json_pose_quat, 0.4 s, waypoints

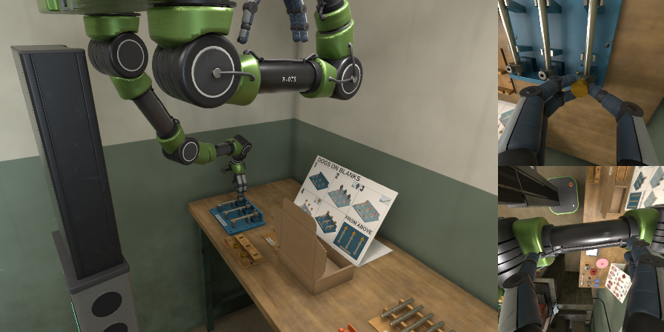R 262 -217 1630, 0 0 -100, 100 0 0, 126, tips 0 -75 146, 12 74 147, -12 74 147. L 590 374 937, -5 -25 -97, 16 95 -25, 14, tips 0 17 144, 12 -16 145, -12 -12 144. Base. Camera -189 -737 1642, 55 74 -39, 80 -60 0
{"right": {"position": [0.262, -0.217, 1.630], "rotation": [0.000, 0.707, 0.707, 0.000], "gripper": 0.126, "thumb": [0.000, -0.075, 0.146], "index": [0.012, 0.074, 0.147], "middle": [-0.012, 0.074, 0.147]}, "left": {"position": [0.590, 0.374, 0.937], "rotation": [0.015, -0.085, -0.988, 0.126], "gripper": 0.014, "thumb": [0.000, 0.017, 0.144], "index": [0.012, -0.016, 0.145], "middle": [-0.012, -0.012, 0.144]}, "base": [0.000, 0.000, 0.000]}

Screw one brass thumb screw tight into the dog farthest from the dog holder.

{"right": {"position": [0.261, -0.218, 1.630], "rotation": [0.001, 0.707, 0.707, 0.001]}, "left": {"position": [0.590, 0.374, 0.939], "rotation": [0.034, -0.283, -0.952, 0.114], "gripper": 0.001, "thumb": [0.000, -0.008, 0.131], "index": [0.012, 0.004, 0.137], "middle": [-0.012, -0.002, 0.141]}}
